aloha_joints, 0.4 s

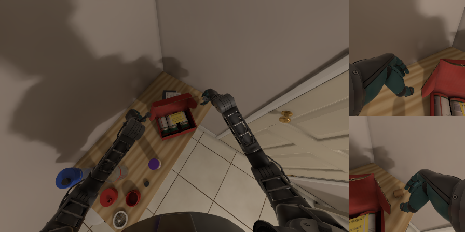R joints 14 28 -22 105 15 -68 56, 579 -213 1031, 12 31 -94, 93 -37 0, 42, tips 15 18 124, 21 76 126, 4 76 125, -13 77 121. L joints 7 27 -34 121 -9 -90 91, 487 176 1035, 24 -23 -94, -68 -73 0, 43, tips 15 -18 124, 21 -76 125, 4 -76 125, -13 -77 121. Torso joints 622. Base. Camera 217 -4 1681, 38 -3 -93, -7 -100 0
[0.128, 0.476, -0.590, 2.108, -0.157, -1.574, 1.589, 0.45, 0.015, -0.018, 0.124, 0.021, -0.076, 0.125, 0.004, -0.076, 0.125, -0.013, -0.077, 0.121, 0.242, 0.486, -0.377, 1.830, 0.264, -1.194, 0.978, 0.44, 0.015, 0.018, 0.124, 0.021, 0.076, 0.126, 0.004, 0.076, 0.125, -0.013, 0.077, 0.121, 0.622, 0.000, 0.000, 0.000]

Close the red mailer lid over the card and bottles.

[0.163, 0.683, -0.521, 2.040, 0.321, -1.105, 1.207, 0.49, 0.015, -0.016, 0.124, 0.021, -0.079, 0.125, 0.004, -0.078, 0.125, -0.013, -0.078, 0.121, 0.433, 0.562, -0.429, 1.543, 0.920, -1.021, 0.308, 0.49, 0.015, 0.016, 0.124, 0.021, 0.078, 0.125, 0.004, 0.078, 0.125, -0.013, 0.078, 0.122, 0.623, 0.000, 0.000, 0.000]
